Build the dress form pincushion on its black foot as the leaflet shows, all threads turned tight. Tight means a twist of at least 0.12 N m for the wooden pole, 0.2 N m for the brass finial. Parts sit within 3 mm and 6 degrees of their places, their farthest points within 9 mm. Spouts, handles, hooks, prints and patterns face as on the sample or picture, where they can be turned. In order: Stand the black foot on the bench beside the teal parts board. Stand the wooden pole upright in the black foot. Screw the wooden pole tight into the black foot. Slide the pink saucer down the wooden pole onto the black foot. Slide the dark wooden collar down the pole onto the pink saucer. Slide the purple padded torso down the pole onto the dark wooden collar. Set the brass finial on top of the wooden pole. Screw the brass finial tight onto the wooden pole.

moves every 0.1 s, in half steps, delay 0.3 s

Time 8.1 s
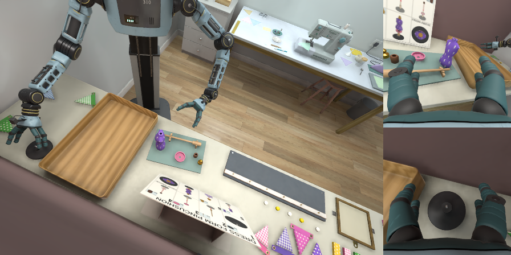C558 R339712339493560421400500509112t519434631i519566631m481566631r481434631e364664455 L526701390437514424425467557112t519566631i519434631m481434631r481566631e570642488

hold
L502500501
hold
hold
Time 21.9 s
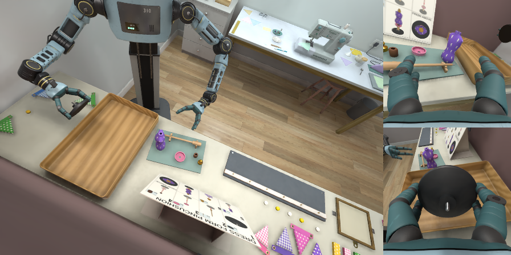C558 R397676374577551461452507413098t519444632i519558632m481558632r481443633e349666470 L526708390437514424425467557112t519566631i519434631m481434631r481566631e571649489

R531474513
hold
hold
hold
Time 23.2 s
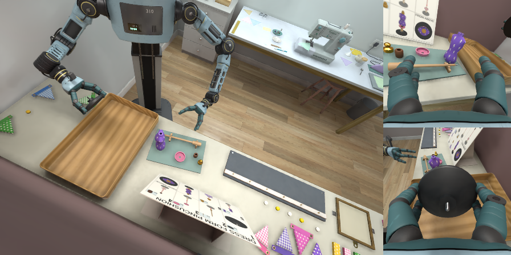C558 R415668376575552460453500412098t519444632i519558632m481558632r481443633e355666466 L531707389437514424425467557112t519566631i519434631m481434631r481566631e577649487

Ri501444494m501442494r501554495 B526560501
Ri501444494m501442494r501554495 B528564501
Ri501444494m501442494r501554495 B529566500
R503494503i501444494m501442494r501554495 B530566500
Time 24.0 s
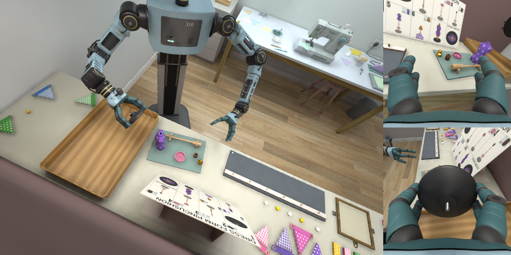C558 R461668363575553460453500412098t519444632i519558632m481558632r481443633e404666453 L577708376437514424425467557112t519566631i519434631m481434631r481566631e625649473

Ri502444494m502442494r502554495 B524553501
Ri502444494m502442494r502554495 B521546500
Ri502444494m502442494r502554495 B517539500
Ri502444494m502442494r502554495 B514531500
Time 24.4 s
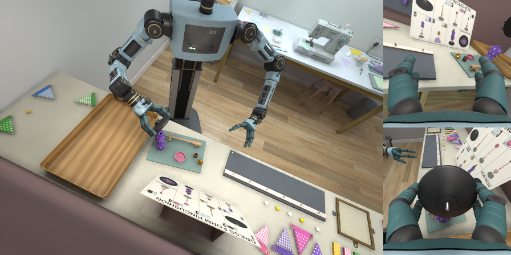C558 R493668354575553460453500412098t519444632i519558632m481558632r481443633e431666445 L608708367437514424425466557112t519566631i519434631m481434631r481566631e652649466

Ri502444494m502442494r502554495 B510523500
Ri502444494m502442494r502554495 B506514500
Ri502444494m502442494r502554495
Ri502444494m502442494r502554495
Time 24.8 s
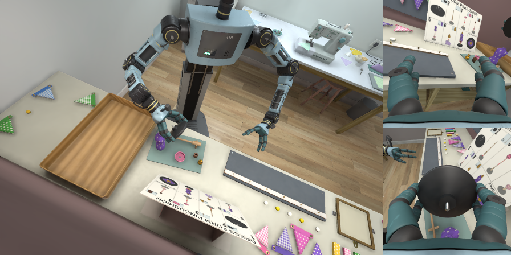C558 R511668348575553460453500412098t519444632i519558632m481558632r481443633e449666440 L626708362437514424425466556112t519566631i519434631m481434631r481566631e670649461

Ri502444494m502442494r502554495
Ri502444494m502442494r502554495
Ri502444494m502442494r502553495
Ri502444494m502442494r502553495
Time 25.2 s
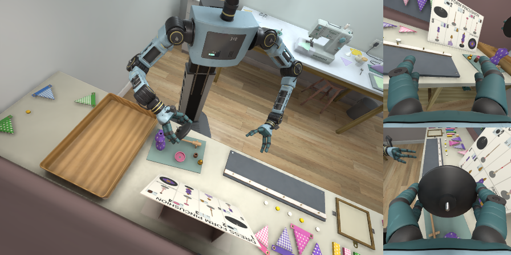C558 R514668348575553460453500412098t519444632i519558632m481558632r481443633e452666439 L630708361437514424425466557112t519566631i519434631m481434631r481566631e674649460

Ri502444494m502442494r502553495
Ri502444494m502442494r502553495
Ri502444494m502442494r502553495
Ri502444494m502442494r502553495
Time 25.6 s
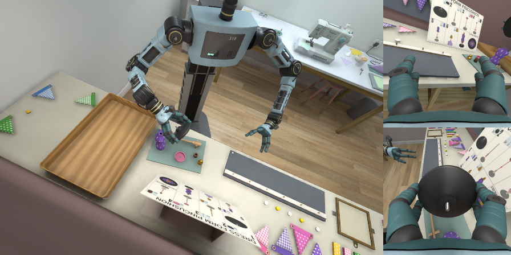C558 R514668348575553460453500412098t519444632i519558632m481558632r481443633e452666439 L629708361437514424425467556112t519566631i519434631m481434631r481566631e674649460

Ri502444494m502442494r502553495
Ri502444494m502442494r502553495
Ri502444494m502442494r502553495
R503496505502500501500i502444494m502442494r502553495
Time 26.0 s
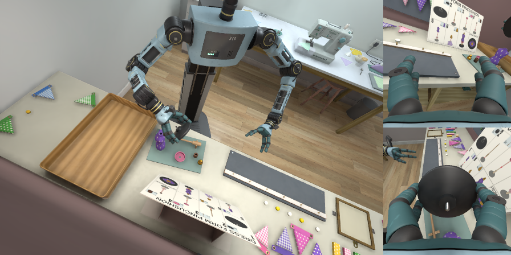C558 R514668348575553460453500412098t519444632i519558632m481558632r481443633e452666439 L630708361437514424425467556112t519566631i519434631m481434631r481566631e674649460

R516502506503500505500i502444494m502442494r502553495
R532512505507502514500i502444494m502442494r502553495
R552520506510502519500i502444494m502442494r502553495
R568526509514502527500t498535500i502444494m502442494r502553495
R585534513517502532500i502444494m502442494r502553495
R598538513519502537500i502444494m502442494r502553495
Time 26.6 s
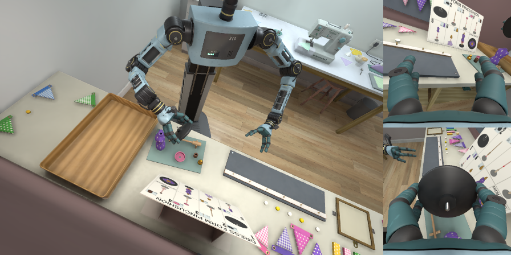C558 R516669348574555461453501412098t519444632i519558632m481558632r481443633e452665437 L629708361437514424425467556112t519566631i519434631m481434631r481566631e674649460

R608544514522502539500i502444494m502442494r502553495
R611544514522504542500i502444494m502442494r502553495
R615546515522502542500i502444494m502442494r502553495
R615546515522504542500i502444494m502442494r502553495
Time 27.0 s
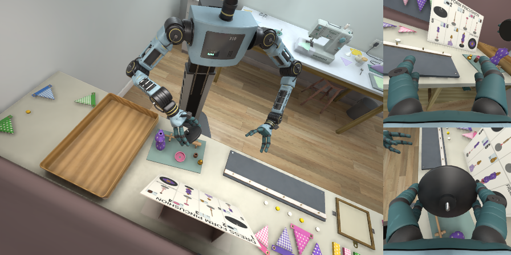C558 R528676349563570466452501412098t519444632i519558632m481558632r481443633e456665428 L630708361437514424424467556112t519566631i519434631m481434631r481566631e674649460

R616546513522502542500i502444494m502442494r502553495
R616548513524502543500i502444494m502442494r502553495
R614552513522502542500i502444494m502442494r502553495
R606560513522502542500i502444494m502442494r502553495
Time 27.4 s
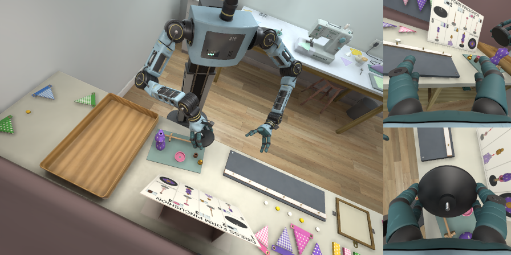C558 R546685350544586476450502413098t519444632i519558632m481558632r481443633e470665413 L630708361437514424424467556112t519566631i519434631m481434631r481566631e674649460

R590576510519502537500i502444494m502442494r502553495
R570592506516502531500i502444494m502442494r502553495
R544600503512502523500i502444494m502442494r502553495
R524600502507502516500t499536500i502444494m502442494r502553495
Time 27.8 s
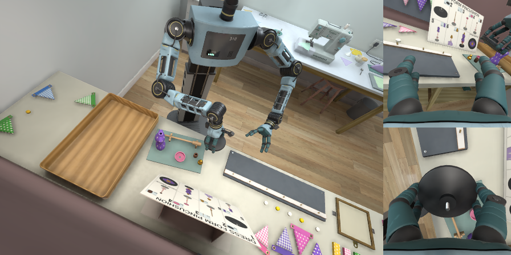C558 R564696352522597488448501414098t519444632i519558632m481558632r481443633e493663402 L630708361437514424425466556112t519566631i519434631m481434631r481566631e674649460

R512588502507500511500i502444494m502442494r502553495
R506574502505500507500i502444494m502442494r502553495
R503558503503500505500i502444494m502442494r502553495
R503544503i502444494m502442494r502553495
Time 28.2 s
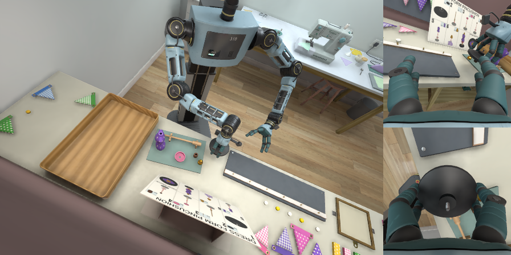C558 R574712352506600496447500415098t519444632i519558632m481558632r481443633e509660401 L630708361437514424425466556112t519566631i519434631m481434631r481566631e674649460

R500532503i502444494m502442494r502553495
R500524503500500500500i502444494m502442494r502553495
R497518503i502444494m502442494r502553495
R497512503i502444494m502442494r502553495
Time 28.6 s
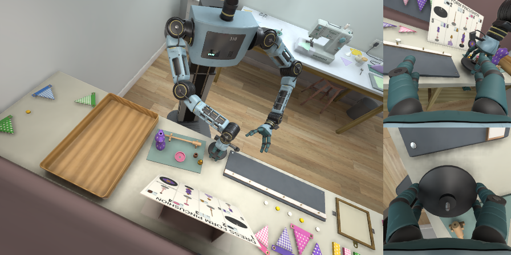C558 R575724352501600499447500415098t519444632i519558632m481558632r481443633e516659402 L630708361437514424425466556112t519566631i519434631m481434631r481566631e674649460

R497508503i502444494m502442494r502553495
Ri502444494m502442494r502553495
R497498503i502444494m502442493r502553495
Ri502444494m502442493r502552495
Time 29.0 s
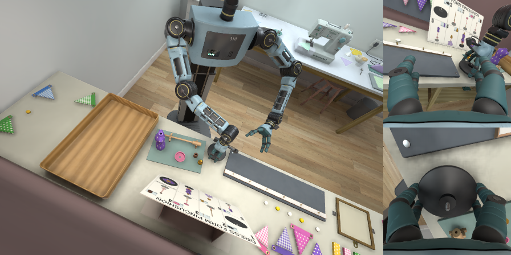C558 R575728352501600499447500415098t519444632i519558632m481558632r481443633e518659403 L630708361437514424425466556112t519566631i519434631m481434631r481566631e674649460

Ri502444494m502442493r502552495
Ri502444494m502442493r502552495
Ri502444494m502442493r502552495
Ri502444494m502441493r502552495
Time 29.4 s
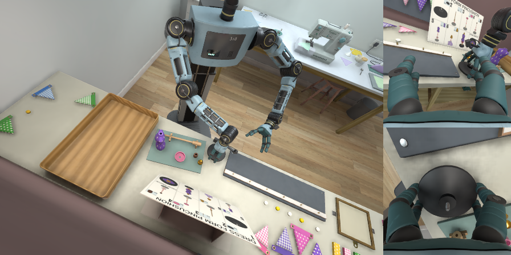C558 R575730352501600499447500415098t519444632i519558632m481558632r481443633e519659403 L630708361437514424425466556112t519566631i519434631m481434631r481566631e674649460

Ri502444494m502441493r502552495
Ri502445494m502441493r502552495
R495492503i502445494m502441493r502552495
Ri502445494m502441493r502552495
Ri502445494m502441493r502552495
Ri502445494m502441493r502552495
Ri502445494m502441493r502552495
Ri502445494m502441493r502552495
R497496503t499532501i502450496m502447496r502547497
R497498503t499515502i501477503m501476503r501522503
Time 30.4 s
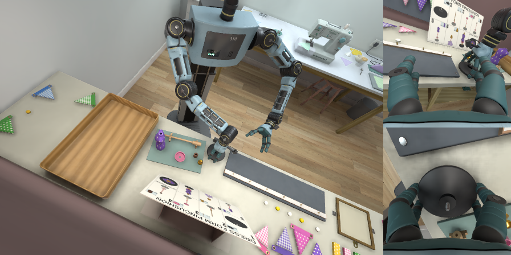C558 R575730352501600499447500415098t519444632i519558632m481558632r481443632e518659403 L630708361437514424425466556112t519566631i519434631m481434631r481566631e674649460

Rt500499500i500501500m500501500r500499500
R497500503t500497500i500503500m500503500r500497500
Rt500496500i500504500m500503500r500496500
Rt500496500
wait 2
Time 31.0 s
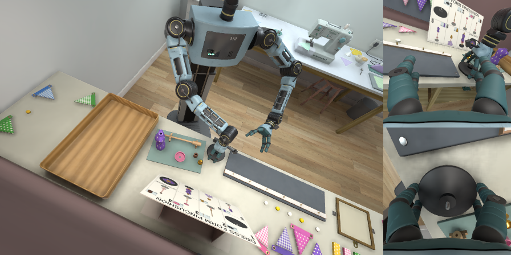C558 R575730352501600499447500415103t519441632i519560632m481561632r481441632e518659403 L630708361437514424425467556112t519566631i519434631m481434631r481566631e674649460

R499498502
R499494502
R497490503m500501501
R497480503
R497470503t500499500i500501500m500501500r500499500
R497460500t500498500i500502500m500501499r500497500
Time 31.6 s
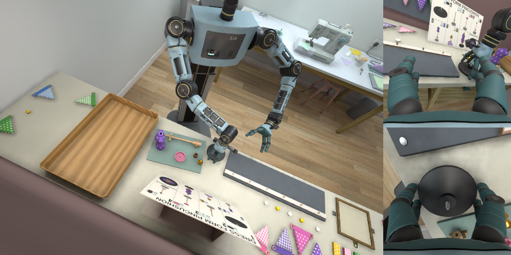C558 R575730352501600499447500415110t519437632i519563632m481562632r481438632e519659403 L630708361437514424425467557112t519566631i519434631m481434631r481566631e674649460

R499456502t500497499i500502499m500502498r500497499
R499464502
Ri500501499m500502499
hold
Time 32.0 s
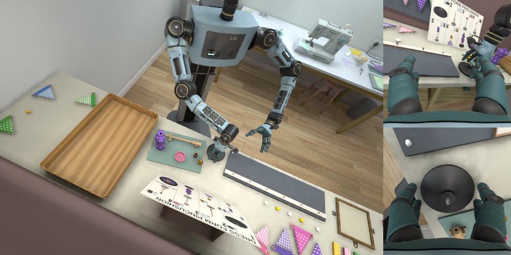C558 R575726352501600499447500415112t519436632i519564632m481564633r481437632e517659403 L630708361437514424425467557112t519566631i519434631m481434631r481566631e674649460

hold
Rr500499500
hold
R497492503500496500500m500499500r500500499
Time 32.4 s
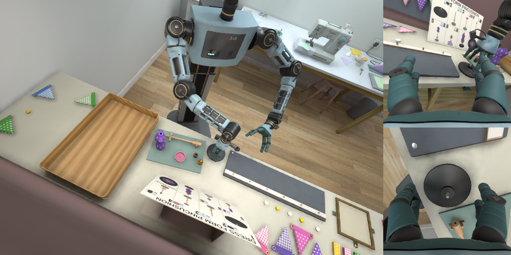C558 R575722352501600499447500415112t519434631i519565631m481566631r481435631e516659402 L630708361437514424425467557112t519566631i519434631m481434631r481566631e674649460

R497474503500486500500r500501500
R493458502497468500500
R480452502496440502500
R463454504495412503500e447492480
R447458505495390503500
R432462506496376505500
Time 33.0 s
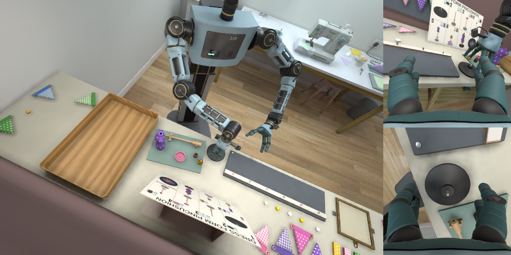C558 R575719352501600499453499412112t519434631i519566631m481565631r481435631e515659401 L630708361437514424425466557112t519566631i519434631m481434631r481566631e674649460

R426464509496370507500
R423468509496368507500
R421472510495366509500
R420476515495366509500
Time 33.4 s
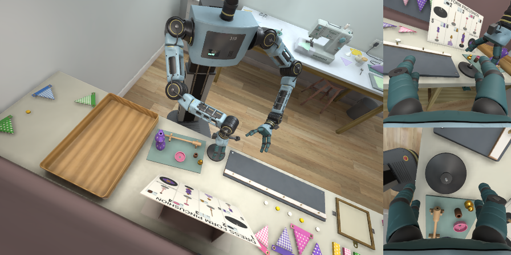C558 R568712352501600495504495400112t519434631i519566631m481565631r481435631e504658398 L630708361437514424425466557112t519566631i519434631m481434631r481566631e674649460

R419482516495366512500
R418488521494368513500e410468499
R417494525494368516500e412464503
R419500529494368516500
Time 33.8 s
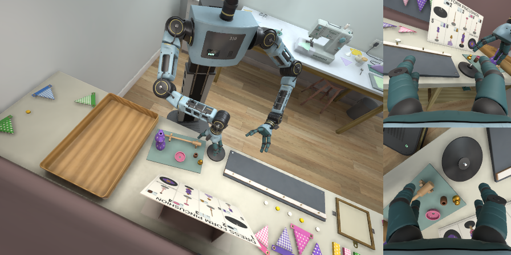C558 R558708353501600493564494423112t519434631i519566631m481565631r481435631e490656397 L630708361437514424425466557112t519566631i519434631m481434631r481566631e674649460

R418506533495368519500
R420510535493368521500
R420516538494370523500
R423522537495372525500
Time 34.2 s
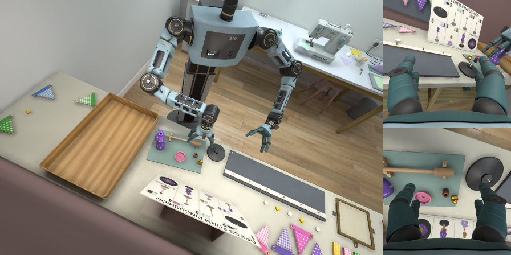C558 R544706357499599489600500495112t519434631i519566631m481565631r481435631e475651397 L630708361437514424425467557112t519566631i519434631m481434631r481566631e674649460

R429528535495378525500
R439534530497388523500
R455538523498404522500
R470538514499426517500
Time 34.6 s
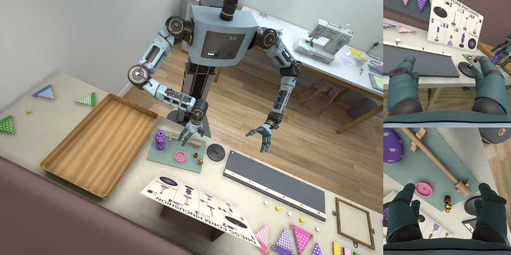C558 R533708362498599484583511555112t519434631i519566631m481565631r481435631e462646402 L630708361437514424425467557112t519566631i519434631m481434631r481566631e674649460

R485526509498454512500
hold
hold
R497500503
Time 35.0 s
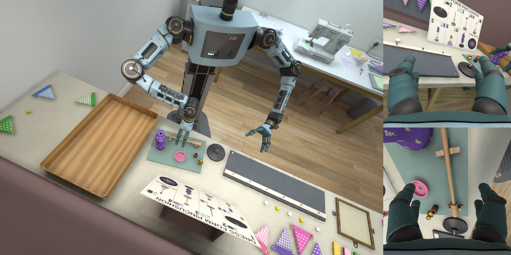C558 R523714366496598480530520593112t519434631i519566631m481565631r481435631e456643405 L630707361437514424425467557112t519566631i519434631m481434631r481566631e674649460

hold
Rt500503500i500497500m500497500r500502500
R497508500t500513500i500488500m500488500r500512500
R497520500i500488500m500488500
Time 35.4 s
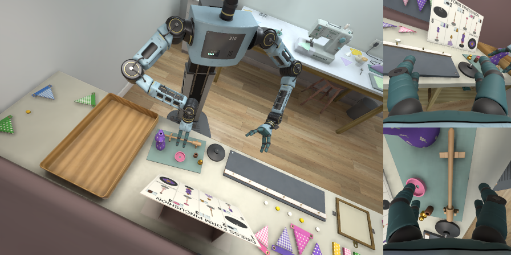C558 R522716367496598479520521596112t519434631i519566631m481565631r481435631e455643405 L630708361437514424425467557112t519566631i519434631m481434631r481566631e674649460

R496530502t500512500i500489500m500489500r500511500
R496536502t500512500i500489500m500489500r500510499
R496536502t500512500i500489500m500489500r500510500
R499534502t500512500i500489500m500489500r500511500
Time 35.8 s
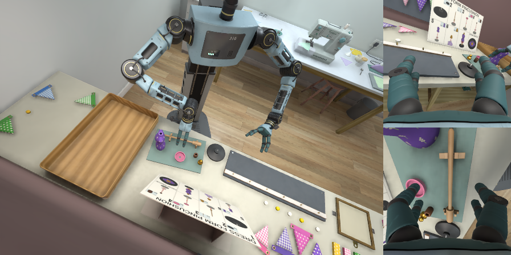C558 R522717367496598479520521596096t519445631i519557631m481556631r481444632e455643406 L630708361437514424425467556112t519566631i519434631m481434631r481566631e674649460

R499524502t500512500i500489500m500489500r500511500
Rt500512500i500489500m500489500r500511500
Rt500512500i500488500m500488500r500511500
Rt500512500i500488500m500488500r500512500
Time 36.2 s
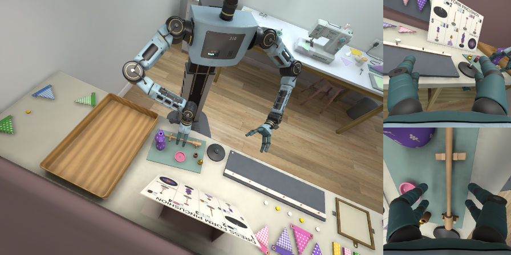C558 R521723366496598479520521596069t519459631i519544631m481544631r481455631e456646406 L630708361437514424425467556112t519566631i519434631m481434631r481566631e674649460

Rt500511500i500488500m500488500r500512500
Rt500505500i500488500m500489500r500513500
Rt500503500i500494500m500494500r500506500
Ri500497499m500498499r500503499
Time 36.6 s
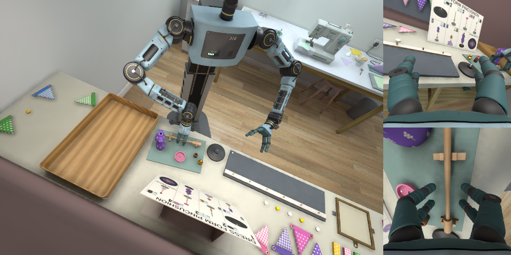C558 R522724367496598479520521596041t519474631i519531631m481531631r481468632e457646406 L630708361437514424425467556112t519566631i519434631m481434631r481566631e674649460

R500500500t500507498i500491497m500491497r500509497
Rt500501500i500498500m500498500r500503500
hold
Ri500502501
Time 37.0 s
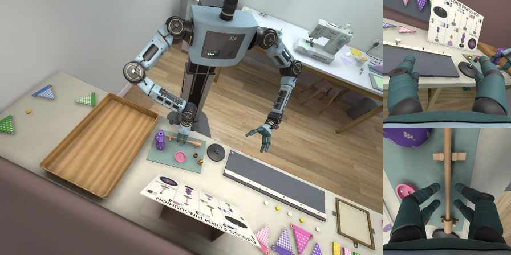C558 R522724367496598479520521596025t519480631i519522631m481521631r481478631e457646406 L630708361437514424425467556112t519566631i519434631m481434631r481566631e674649460

R499500502
hold
hold
Rt500505500i500495500m500495500r500506500
R500502503
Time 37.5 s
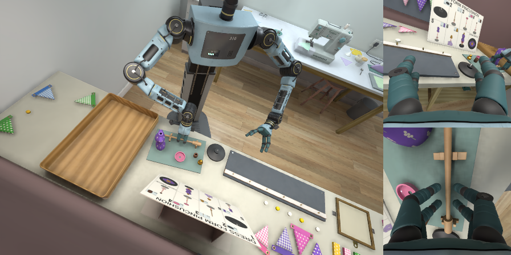C558 R522725366496598479520521596022t519481631i519519631m481519631r481481631e457646406 L630708361437514424425467556112t519566631i519434631m481434631r481566631e674649460

Rt500505500i500495500m500494500r500506500
Rt500505500i500495500m500494500r500506500
Rt500505500i500495500m500495500r500506500
R499500502t500505500i500495500m500497500r500506500
Rt500503499i500496499m500495498r500505498
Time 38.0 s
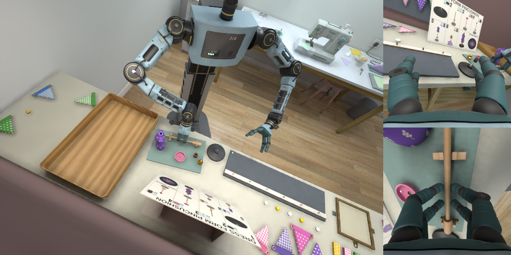C558 R522725366496598479520521596011t519487631i519514631m481514631r481487631e457646406 L630708361437514424425467556112t519566631i519434631m481434631r481566631e674649460

Rt500508496i500487494m500486494r500513494
Rt500513493i500479489m500478489r500520489
Rt500514492i500477487m500476487r500522487
R499490502t500513493i500478488r500521488 L499498502500502497500t500488500i500512500m500512500r500488500
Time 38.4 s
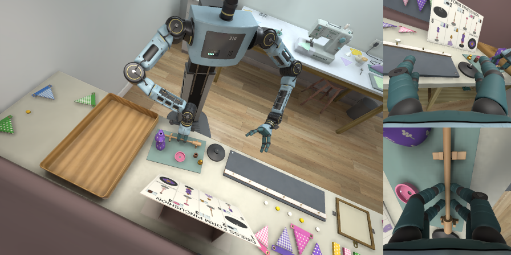C558 R522725367496598479520521596007t519490632i519512632m481512632r481490632e457647406 L630708361437514424425467556112t519566631i519434631m481434631r481566631e674649460

R499472502498498499500 L498496499496506492500
R502452501493488499500 L497492497494510485500t500489500i500511500m500511500r500489500
R503438503487474497500 L495490496491516480500t500489499i500511499m500511499r500489499
R516438503478462498500 L494488498490520474500t500489500i500511500m500511500r500489500
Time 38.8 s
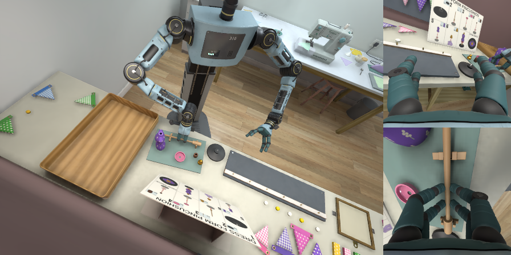C558 R522725367496598479520521596004t519491630i519511631m481511631r481491631e457647406 L630708361437514424425467557103t519559632i519440632m481440632r481560632e674649460

R532450503471452497500 L494484498487522471500t500489500i500511500m500511500r500489500
R549466504467446499500 L491484498486526467500t500488500i500512500m500512500r500488500
R557476503463442501500 L490482497482528465500t500488500i500511500m500511500r500489500
R564482504461442504500e515504489 L491480495479534462500t500488500i500511500m500511500r500489500
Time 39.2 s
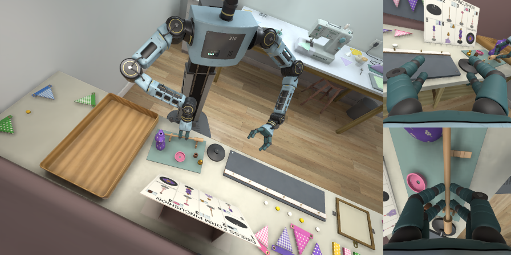C558 R523715366500596471507529596004t519491630i519511631m481511631r481491631e454643407 L629706361432518429427478565076t519545631i519453631m481453631r481547631e674647458

R567486504456444506500 L489478494476536460500t500488500i500512500m500512500r500488500
R570488503455446507500 L489478494475538458500t500489500i500512500m500512500r500488500
R568488502454448509500 L487476494472540459500t500495500i500511500m500511500r500489500
R564486501454450511500 L487474494471542460500t500496500i500506500m500506500r500494500
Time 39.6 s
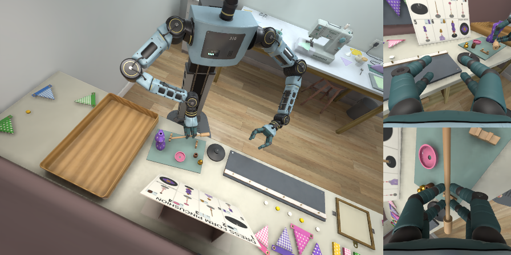C558 R533711366511588454478547585004t519491630i519511631m481511631r481491631e454643407 L627704360425525438436499577049t519531631i519466631m481466631r481534631e675644455

R560484500453452516500 L484472494471542460500t500497499i500504499m500504499r500496499
R554482498451454519500 L481470492471542460500t500490497i500513496m500513496r500487496
R551478495449456520500 L478470492471544460500t500499500i500501500m500501500r500499500
R545476493448458522500 L476468491469544462500t500503501
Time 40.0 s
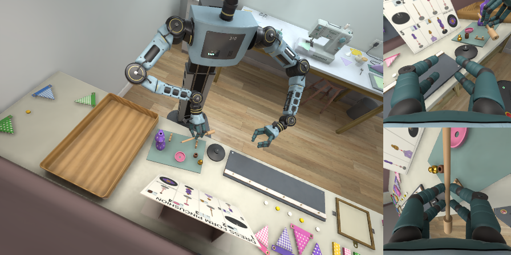C558 R544709365522576438453564561004t519491630i519511631m481511631r481491631e458645404 L626700359420534451457524587029t519522631i519477631m481477631r481523631e676641451

R543472492450460523500 L475466492469544462500
R537470489449462528500 L472464493469544462500
R534466487447464529500 L471460491469546462500i500499500m500499500r500501500
R530464486446466531500 L466460490471546463500
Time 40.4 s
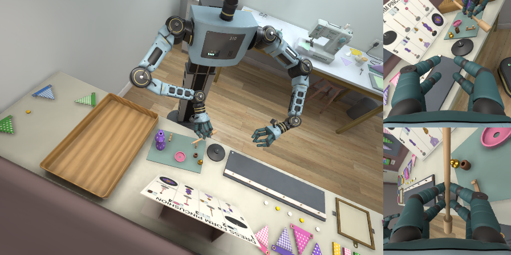C558 R552706364530560426434569529004t519491630i519511631m481511631r481491631e463647402 L622696358418544464486545588024t519520631i519480631m481480631r481520631e676637447

R526462485446470531500 L465458489472548464500
R522460482445472532500t500512495 L462456489474548466500
R522460482444476534500 L461456491476548467500
R527462480444478534500 L462456492476546470500
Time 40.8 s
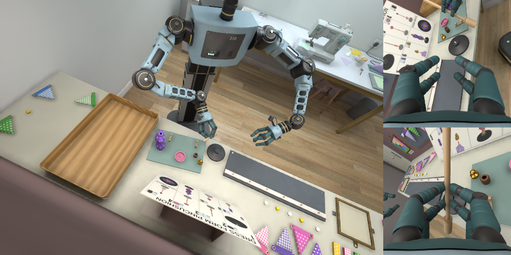C558 R558701362537545419422562499004t519491630i519511631m481511631r481491631e467647399 L618691357420555474514558580027t519522631i519478631m481478631r481522631e675634442

R529466480442482535500 L465460492477542471500
R536472478445486535500 L468464492479540475500
R541478479445488535500e558500477 L471468494484536479500
R548488480452492530500 L475472495487532481500
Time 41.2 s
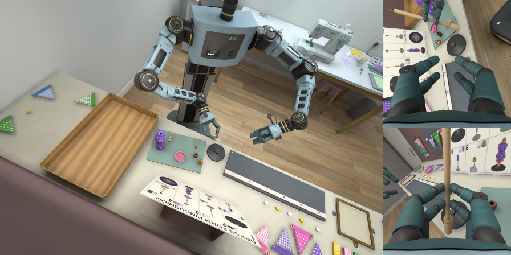C558 R562694358542526413414542471004t519490630i519511631m481511631r481491631e470646397 L613685355426566486544563564027t519522631i519478631m481478631r481522631e672630435

R551498482458494525500 L478476498489526485500
R543504486470498517500 L484482497492520488500
hold
R511502499493500505500
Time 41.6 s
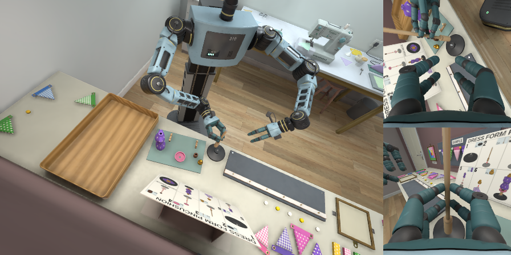C558 R569690354546506411411510455004t519490630i519511631m481511631r481491631e479646393 L608679354434575494566561544027t519522631i519478631m481478631r481522631e669627430

hold
hold
hold
hold
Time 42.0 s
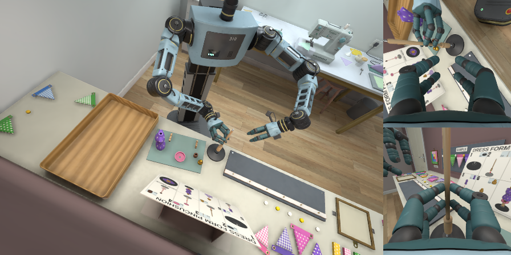C558 R574691353546500411411500454004t519490630i519511631m481511631r481491631e486648393 L607678353437577497571560537027t519522631i519478631m481478631r481522631e668626427

hold
L496498505
R497498503
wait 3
R499500502
